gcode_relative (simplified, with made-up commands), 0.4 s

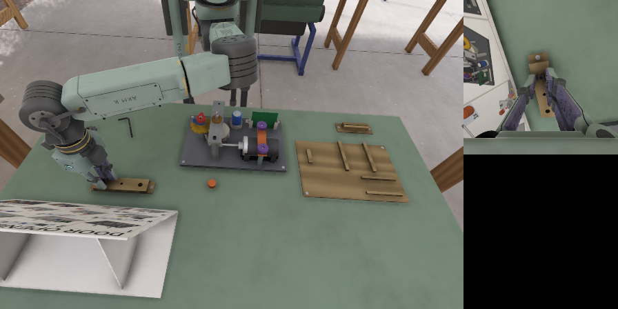R 673 -343 877, 0 0 -100, -93 36 0, 18. Base. Camera 1026 -79 1411, -59 12 -80, 14 99 4

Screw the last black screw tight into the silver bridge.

G91 G1 X0.0 Y0.0 Z0.0 A0.0 B0.0 C0.0 S0.0
